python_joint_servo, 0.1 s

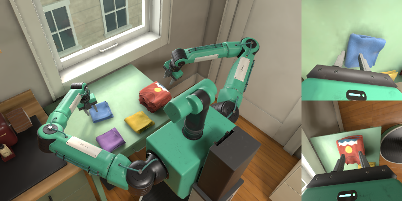R joints 130 64 -114 131 94 -80 -26, 475 -278 961, 31 0 -95, -95 -1 -31, 44. L joints 97 30 -107 78 -73 73 30, 682 148 801, -5 -16 -99, -26 -95 16, 44. Torso joints 489. Base. Camera -248 470 1912, 51 -44 -74, -64 -77 1
right.servo_j([2.265, 1.110, -1.997, 2.288, 1.644, -1.399, -0.446])
right.gripper.move(0.044)
left.servo_j([1.690, 0.518, -1.874, 1.368, -1.273, 1.272, 0.517])
left.gripper.move(0.044)
torso.move(0.489)
base.move(0.000, 0.000, 0.000)

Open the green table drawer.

left.servo_j([1.676, 0.517, -1.877, 1.366, -1.283, 1.257, 0.516])
